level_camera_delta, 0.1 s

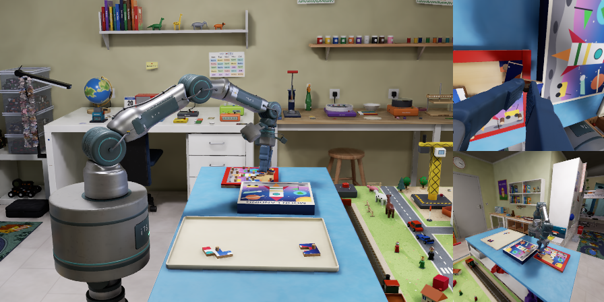R 148 596 2096, -12 96 -27, -36 -29 -89, 9. Base. Camera 1475, 0 24 97, 100 1 0

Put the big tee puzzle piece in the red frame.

R505511526500475500499 B500500500
